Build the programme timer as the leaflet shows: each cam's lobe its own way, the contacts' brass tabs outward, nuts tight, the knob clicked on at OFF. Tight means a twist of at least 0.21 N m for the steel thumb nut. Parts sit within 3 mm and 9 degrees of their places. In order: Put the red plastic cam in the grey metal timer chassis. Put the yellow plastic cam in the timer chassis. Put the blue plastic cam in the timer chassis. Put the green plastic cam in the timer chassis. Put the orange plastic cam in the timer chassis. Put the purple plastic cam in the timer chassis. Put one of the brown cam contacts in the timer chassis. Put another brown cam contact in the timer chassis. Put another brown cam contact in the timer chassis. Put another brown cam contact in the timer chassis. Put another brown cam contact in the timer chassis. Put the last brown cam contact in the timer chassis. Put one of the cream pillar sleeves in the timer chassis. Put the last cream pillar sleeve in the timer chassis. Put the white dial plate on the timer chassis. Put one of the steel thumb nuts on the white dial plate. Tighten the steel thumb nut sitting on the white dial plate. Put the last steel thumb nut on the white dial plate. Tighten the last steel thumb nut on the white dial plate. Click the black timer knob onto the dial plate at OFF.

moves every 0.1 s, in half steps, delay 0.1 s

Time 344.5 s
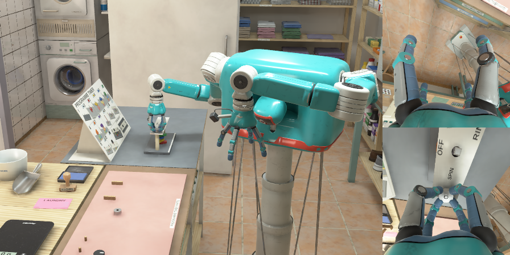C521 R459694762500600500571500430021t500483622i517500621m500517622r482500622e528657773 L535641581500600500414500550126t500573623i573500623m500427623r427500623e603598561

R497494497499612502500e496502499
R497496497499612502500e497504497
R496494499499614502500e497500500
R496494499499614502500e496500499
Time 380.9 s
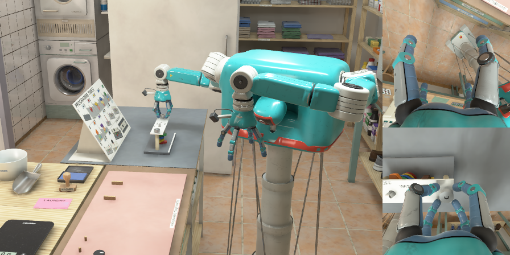C521 R464693808500600500571500570038t500475623i525500623m500526623r475500623e531644781 L535641581500600500414500550126t500573623i573500623m500427623r427500623e603598561

R500498500501390498500e498504499
R500496500500388500500e499498502
R500498500498388499500e498502499
R502498501501390498500e500496503
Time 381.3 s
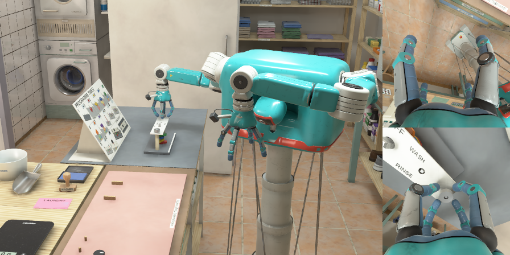C521 R464693808500600500496500600038t500475623i525500623m500526623r475500623e531644781 L535641581500600500414500550126t500573623i573500623m500427623r427500623e603598561

R500498500500392500500t500504500i496500500m500497500r504500500
R500496500500408500500t500505500i495500500m500496500r505500500e502478510
R500496500500428500500t500505500i495500500m500496500r505500500
R500498500500460500500t500505500i495500500m500496500r505500500
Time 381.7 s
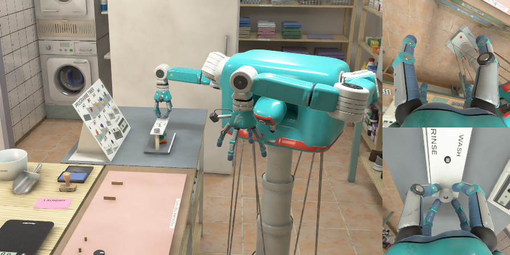C521 R464693808500600500427500569033t500477623i523500623m500524623r477500623e531641782 L535641581500600500414500550126t500573623i573500623m500427623r427500623e603598561

R500496500500486500500t500503500m500496500
Rt500504498i494500497m500495498r506500497
Rt500510495i486500493m500487494r515500493
R500498500500506500500i486500493m500487494r516500492
